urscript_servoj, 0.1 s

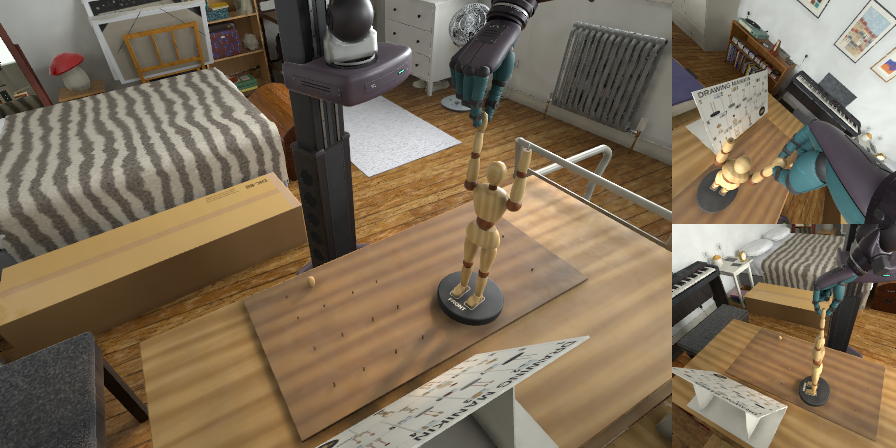R joints 27 28 21 94 125 -68 -63, 524 -214 431, 7 -6 -100, -15 -99 5, 3, tips 16 35 124, 16 60 125, 7 45 63, -10 43 56, -22 42 51. Torso joints 880. Base. Camera 764 -793 721, -55 53 -64, 74 67 -8
servoj([0.4719, 0.4882, 0.3719, 1.6373, 2.1779, -1.1908, -1.0942])
rq_move(248)
set_thumb([0.016, 0.035, 0.124])
set_index([0.016, 0.060, 0.125])
set_middle([0.007, 0.045, 0.063])
set_ring([-0.010, 0.043, 0.056])
set_little([-0.022, 0.042, 0.051])
set_torso([0.880])
set_base([0.000, 0.000, 0.0000])

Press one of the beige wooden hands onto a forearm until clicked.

servoj([0.4721, 0.4939, 0.3695, 1.6439, 2.1727, -1.1829, -1.0861])
rq_move(254)
set_thumb([0.017, 0.045, 0.121])
set_index([0.017, 0.048, 0.121])
set_little([-0.021, 0.041, 0.051])
